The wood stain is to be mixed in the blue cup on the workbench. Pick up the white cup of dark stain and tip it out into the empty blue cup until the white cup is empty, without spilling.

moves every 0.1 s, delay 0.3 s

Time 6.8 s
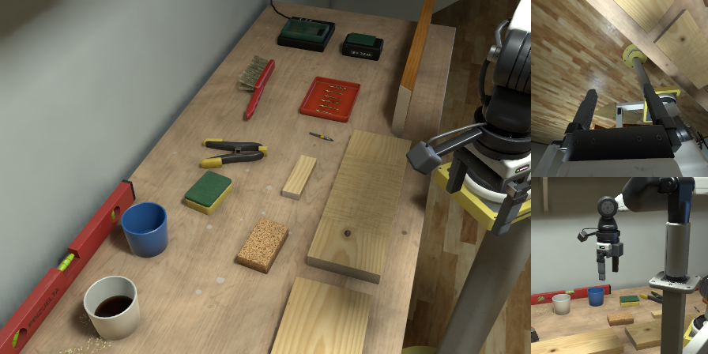C542 R563613363500600500457500590068

hold
R496501500
R489504501500500501500
R477508503499500502500
R464512504499501504500
R455514505499501504500
R451516506499501505500
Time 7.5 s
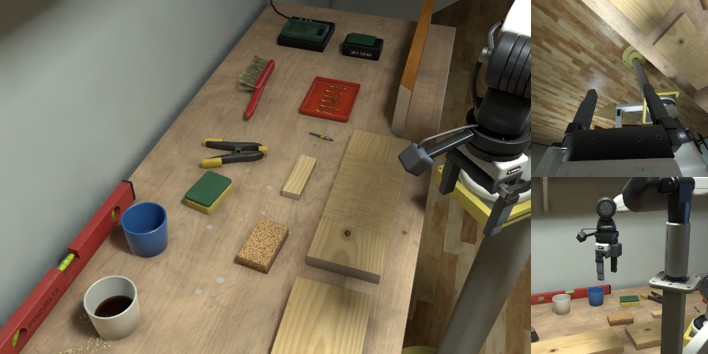C542 R559614363499600500457500590068

R450517506498500505500
R450517505498500505500
R450517505499501505500
R451517505499501505500
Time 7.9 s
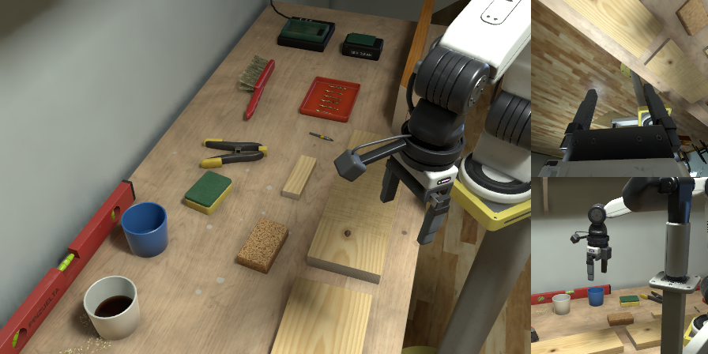C542 R540621366493600498458499591068

R451517505498501505500
R451518505498501505500
R451518505499500505500
R451519505499500505477
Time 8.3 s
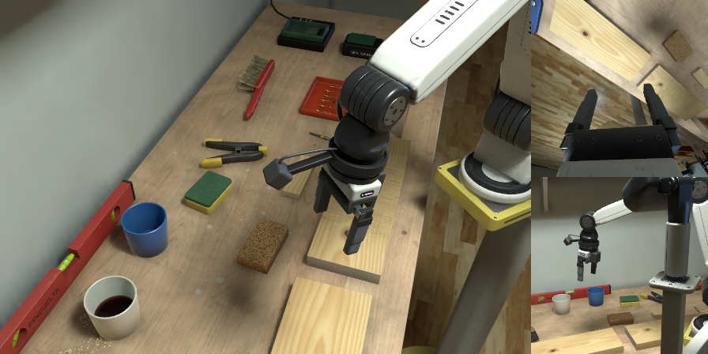C542 R519628368486599496459498591068

R451519505498501505500
R451520505498501506500
R452520504498501506500
R453521504498501505500
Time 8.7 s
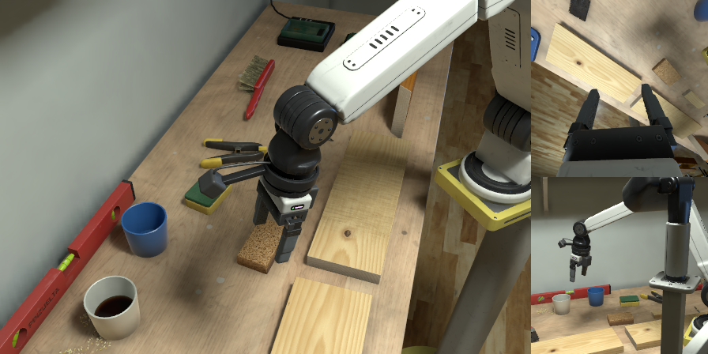C542 R498636370480598494460497592051

R453522504498501505500
R453524504499501506500
R454525503498501507500
R455526502498500507500
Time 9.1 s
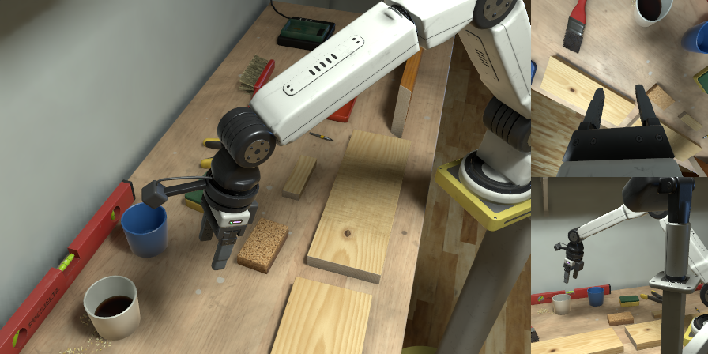C542 R477645372472596492461497592045

R456529502498501507500
R458532501498501507500
R464532500498501507500
R472531498497501507500
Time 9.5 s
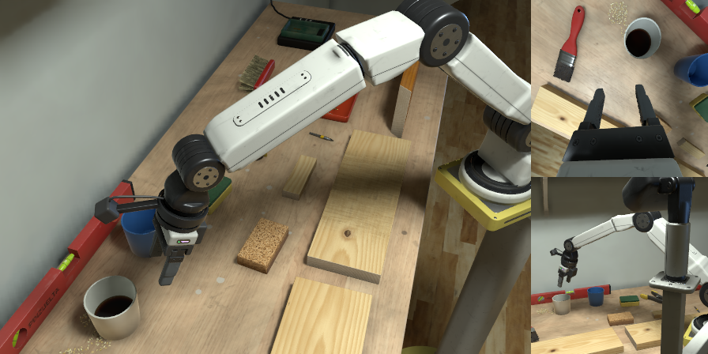C542 R458656374464593490462496593045

R481526498498501506500
R489518498499501505500
R495510498499500503500
R498504499
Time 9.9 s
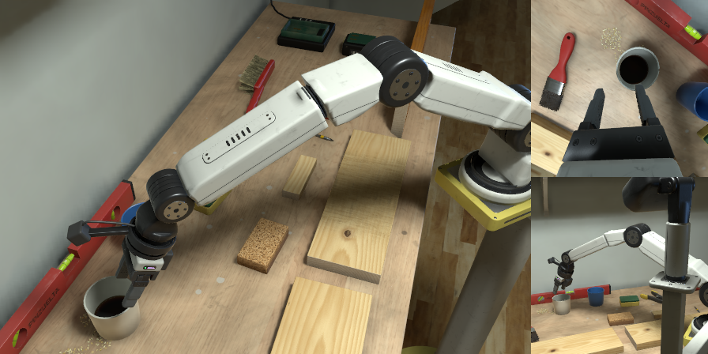C542 R444669374455588487464495593045

hold
hold
R500501500
R499505499
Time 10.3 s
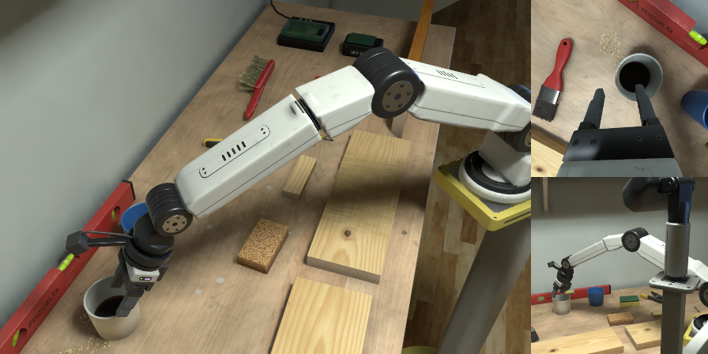C542 R441673373452586486465495593045

R496511498
R493519496
R491524496
R492525496
R493521497
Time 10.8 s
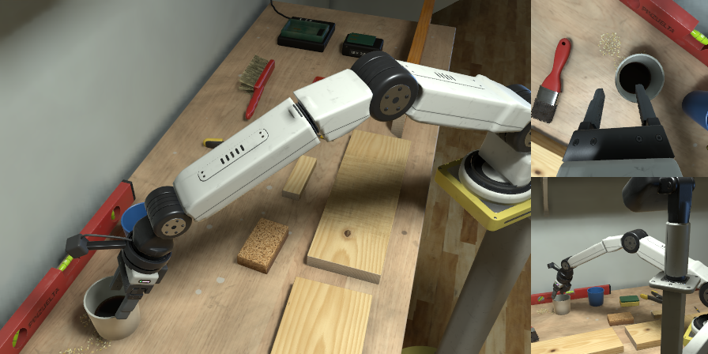C542 R441675373452586486465495593045

R495515498
R497509499
R498504499
hold
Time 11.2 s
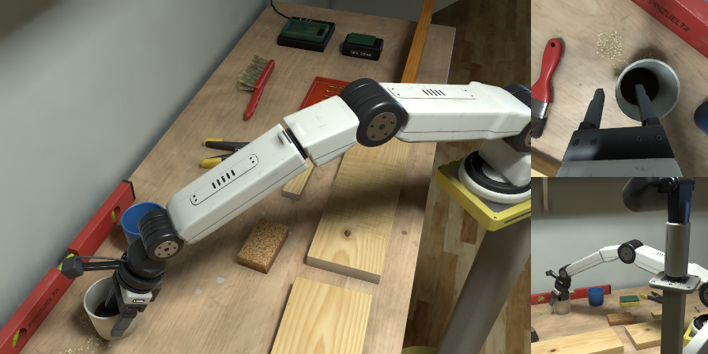C542 R437685371452587487465495593045

R500500500
R500500500500500500460
R500500500500500500460
R500500500500500500470
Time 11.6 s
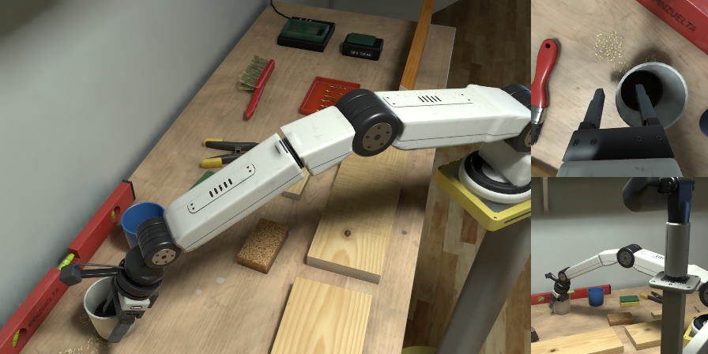C542 R436687371452586486465495593045

hold
hold
hold
hold
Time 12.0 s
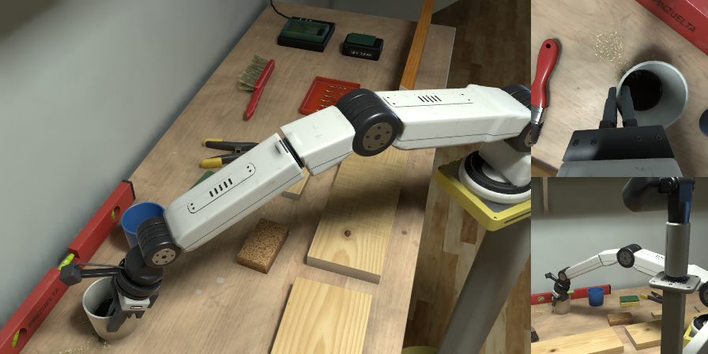C542 R436687371452586486465495593006

hold
hold
R500496501
R500491501
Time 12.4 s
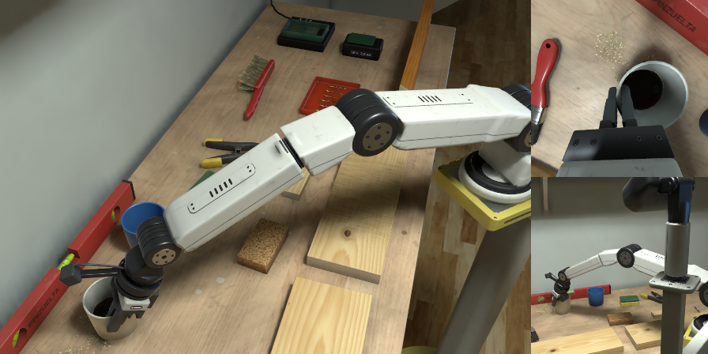C542 R436687371452586487465495593006

R500481501
R501473501
R501463504500502500500
R501458508500504500500
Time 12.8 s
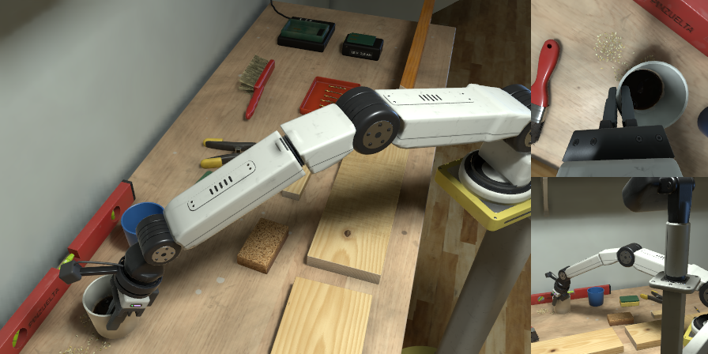C542 R436686371452587486465495593006

R502458517500509500500
R504464526498512500500
R507477534494513499500
R509489537491512498500
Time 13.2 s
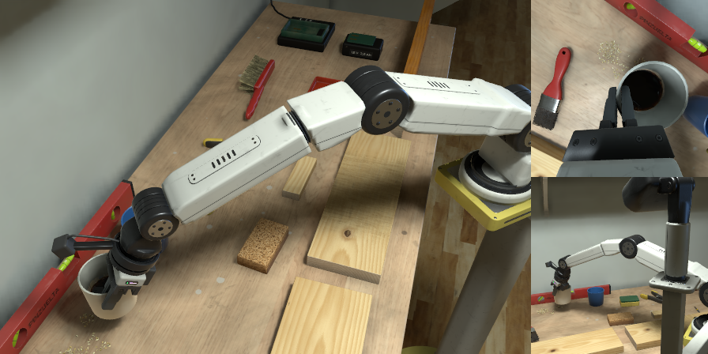C542 R437671373451586488468495594006

R509498535492509498500
R508502529495506499500
R506504520
R504503512499501500500
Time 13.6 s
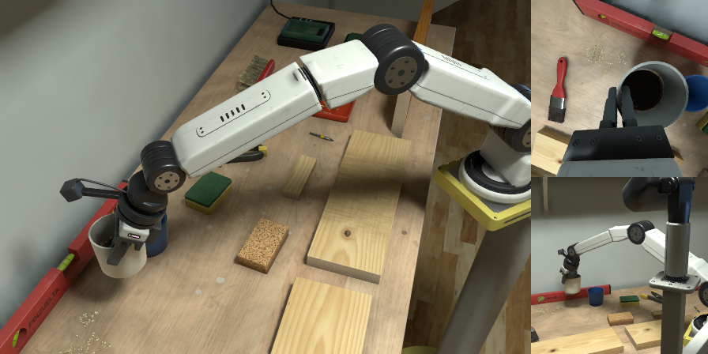C542 R440661386451586490485503599006

R502501506
hold
R500500500
hold
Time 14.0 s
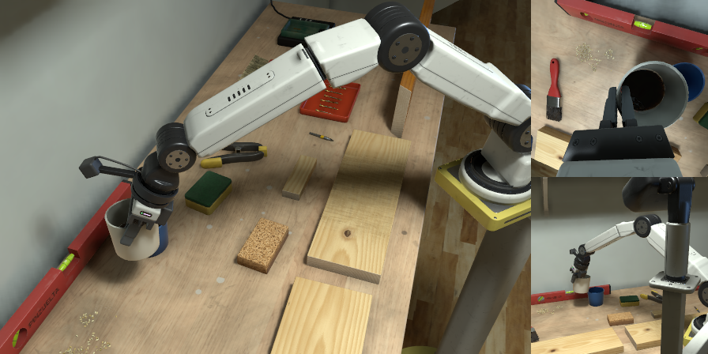C542 R442662396451586488491509599006

hold
hold
hold
hold
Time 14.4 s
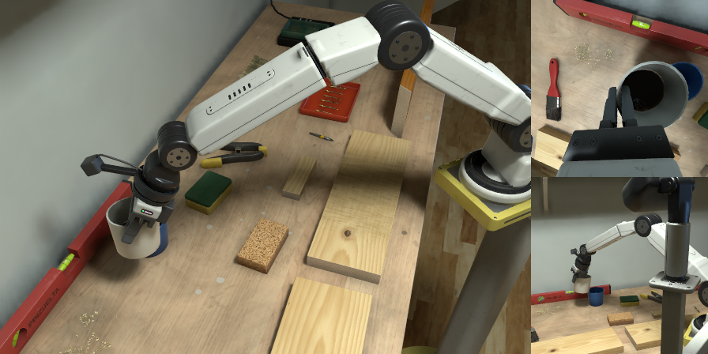C542 R442662396451586488491509599006

hold
hold
hold
hold
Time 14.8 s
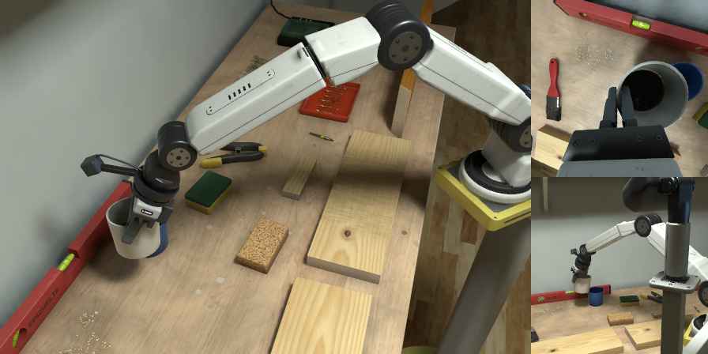C542 R442662396451586488491509599006

hold
hold
hold
hold
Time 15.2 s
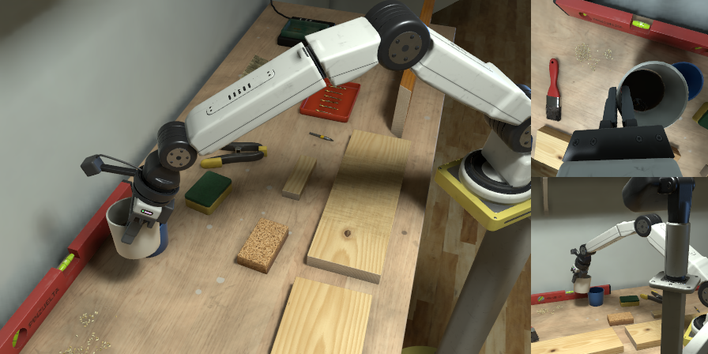C542 R442662396451586488491509599006

R500498501498500500500
R500497502494500499500
R500496504489500499500
R500496506486500498500
